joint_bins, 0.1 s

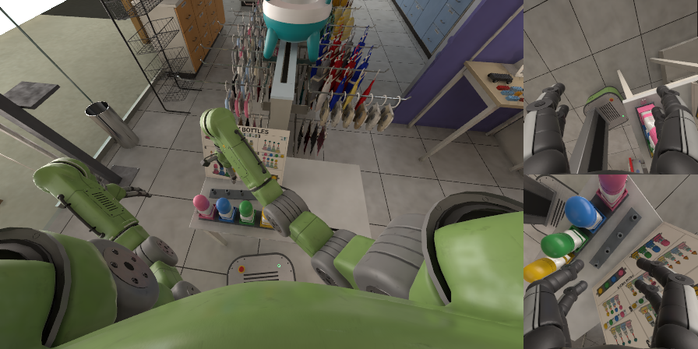R joints -36 11 49 59 105 165 108, 471 88 250, 0 1 -100, 84 54 1, 74, tips 18 -46 146, 18 45 146, -18 45 147, -18 -45 146. L joints 45 -23 77 60 119 149 -141, 354 471 216, 0 0 -100, 83 -56 0, 126, tips 18 74 147, 18 -74 147, -18 -74 147, -18 74 147. Torso joints 759. Base. Camera 100 -4 849, 50 -4 -87, -8 -100 0

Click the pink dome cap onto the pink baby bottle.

132 127 129 128 128 128 125 152 128 128 128 128 128 128 128 128 128 128 128 128 128 128 128 128 128 128 128 255 128 128 128 128 128 128 128 128 128 128 128 128 128 128 128 128
